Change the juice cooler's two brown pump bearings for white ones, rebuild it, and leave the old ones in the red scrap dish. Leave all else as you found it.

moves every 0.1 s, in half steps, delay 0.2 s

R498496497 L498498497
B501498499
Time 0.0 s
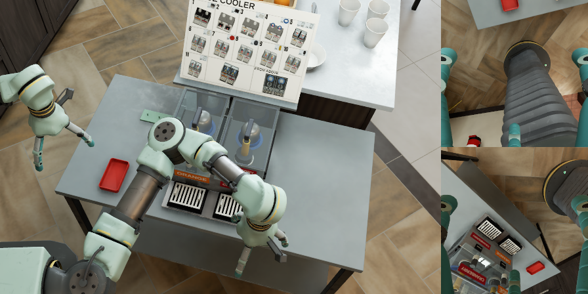C558 R529777348500600500400500495142t500418647i571541647m429541647e478730393 L401763412500600500600500505142t500582647i571459647m429459647e334712392

B503492496
B506484493
B509476489
R508504501 B512468485
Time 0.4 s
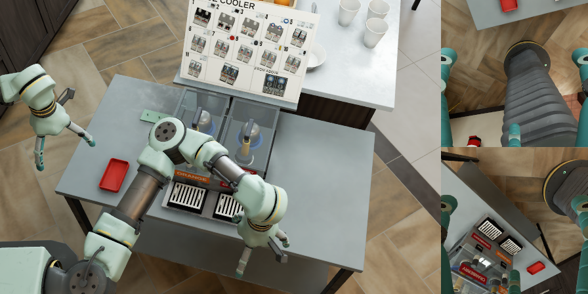C558 R531776348500600500400500496142t500418647i571541647m429541647e480730393 L403763413500600500600500504142t500582647i571459647m429459647e336712393

B515461481
B518454478
B519449476
B520445474
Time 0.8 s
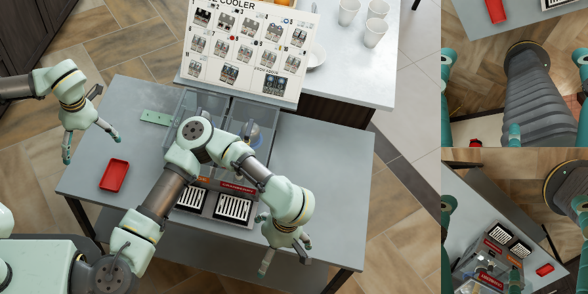C558 R547776347500600500400500501142t500418647i571541647m429541647e495730394 L422763418500600500600500499142t500582647i571459647m429459647e352712400

B522442473
B523439471
B523438471
B522438471
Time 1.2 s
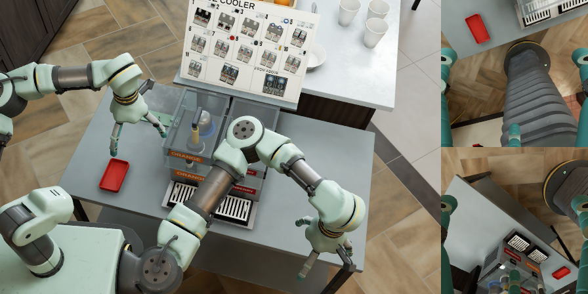C558 R573776344500600500400500508142t500418647i571541647m429541647e524730395 L454763424500600500600500492142t500582647i571459647m429459647e381712411

B522439471
B522442472
B521446474
B519450477
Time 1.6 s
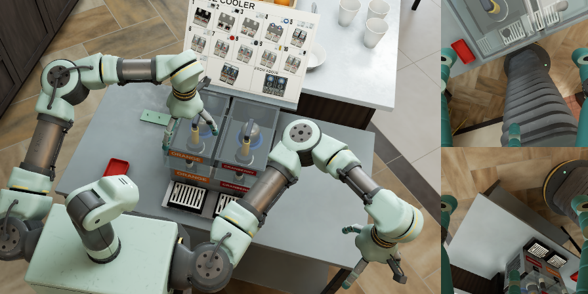C558 R601777339500600500401500516142t500418647i571541647m429541647e556730393 L489763428500600500599500484142t500582647i571459647m429459647e415712421

B516455479
B514462482
B512469485
B509477489
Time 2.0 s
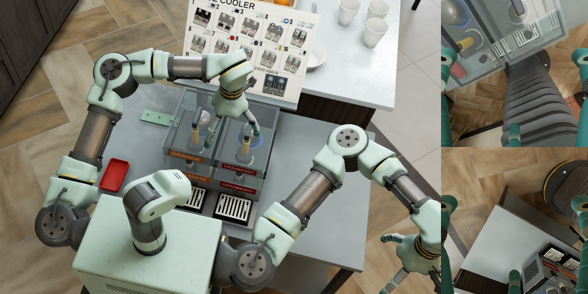C558 R623777333500600500403500523142t500418647i571541647m429541647e583730390 L517763429500600500597500477142t500582647i571459647m429459647e443712427

B506485493
hold
hold
hold
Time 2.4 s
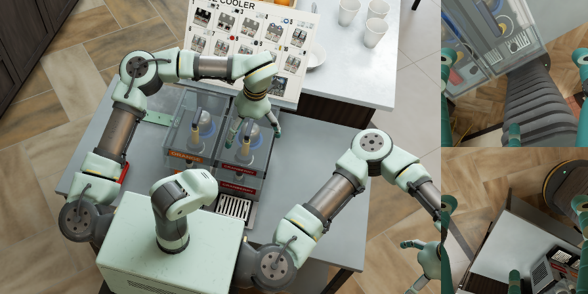C558 R632777329499600500403499526142t500418647i571541647m429541647e595729388 L529763429500600500597500475142t500582647i571459647m429459647e457712429

hold
hold
hold
hold
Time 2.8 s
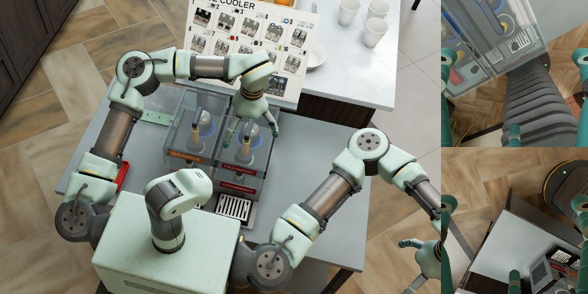C558 R631776330500600500403500525142t500418647i571541647m429541647e596730388 L527763429500600500597500475142t500582647i571459647m429459647e458712429

hold
hold
hold
hold
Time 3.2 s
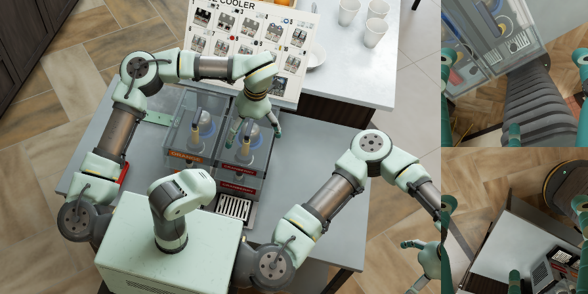C558 R632777329500600500403500525142t500418647i571541647m429541647e596730387 L529763429500600500597500475142t500582647i571459647m429459647e459712429

hold
hold
hold
R496494498
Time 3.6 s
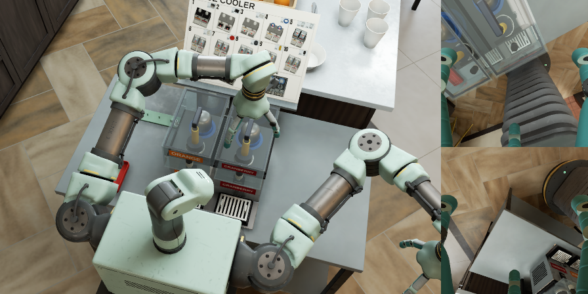C558 R631776330500600500403500525142t500418647i571541647m429541647e596730388 L528763429500600500597500475142t500582647i571459647m429459647e458712429

R492488493497502500500
R488478487494506499500
R486466478492510499500
R480452470490514500500e502494496
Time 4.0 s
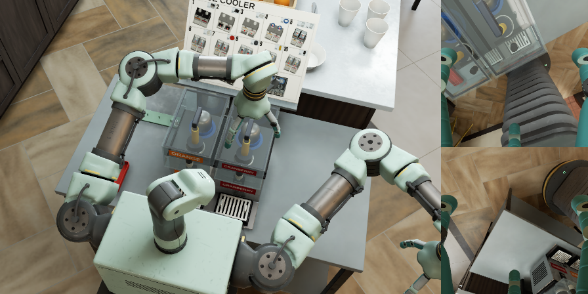C558 R631776329500600499403500526142t500418647i571541647m429541647e596730388 L529763429500600500597500475142t500582647i571459647m429459647e458712429

R474440462487518500500e504494495
R468426457484522499500e502488493
R459414451480528497500e501486494
R449404448478532497500e500480493
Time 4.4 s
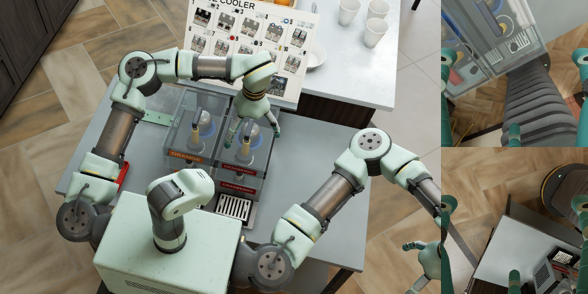C558 R629769325500600494406502533142t500418647i571541647m429541647e596728387 L529763429500600500597500475142t500582647i571459647m429459647e458712429

R436394448476538495500e501480492
R425386449475544496500e501480492
R413382450474548495500e502478489
R402378455474554495500e502478489 L496498498
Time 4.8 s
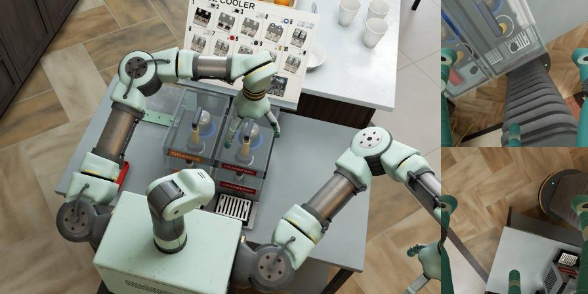C558 R622755317500598483413508548142t500418647i571541647m429541647e596725385 L529763429500600500597500475142t500582647i571459647m429459647e458712429

R388378463474560492500e499474488
R377380475476564491500e499474488
R366384485476568488500e497474490
R359392498478572487500e499476488
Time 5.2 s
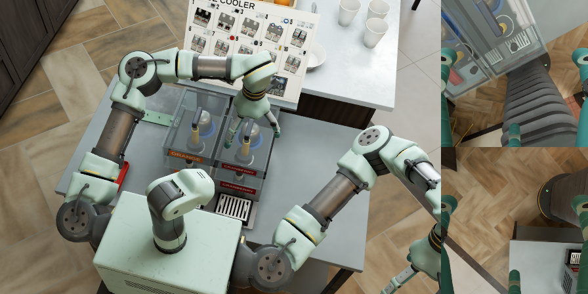C558 R609739311497596471427518566142t500418647i571541647m429541647e597721383 L529763429500600500597500475142t500582647i571459647m429459647e458712429

R353402510481576484500e497474490
R349412525482578483500e497476490
R350426539485580479500e497478490
R354440551486580478500e496480491
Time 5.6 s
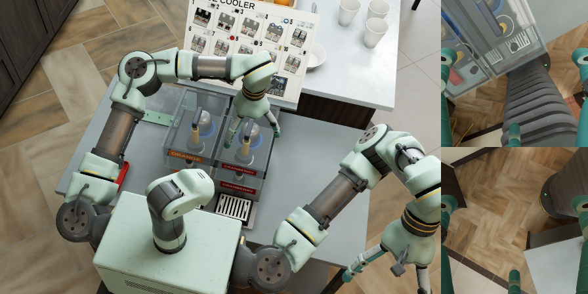C558 R586720310491592461461533586142t500418647i571541647m429541647e597716381 L528763429500600500597500475142t500582647i571459647m429459647e458712429

R359454562488580477500e497482492
R368468571491580474500e497484492
R378480578493578473500e497484492
R392492583494574472500e498488494
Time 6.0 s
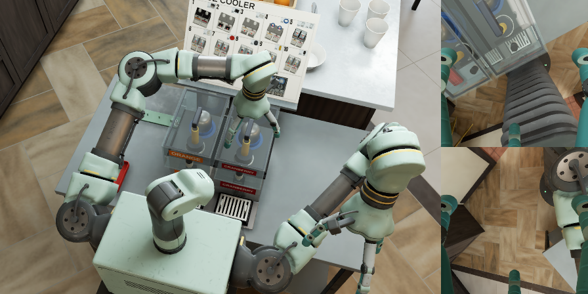C558 R564711318485590459504542591142t500418647i571541647m429541647e596712379 L528763429500600500597500475142t500582647i571459647m429459647e458712429

R405502583497570472500e498490494
R418510584498566474500e501492494
R431516581500562473500e501494494
R442520576501558474500e501494494
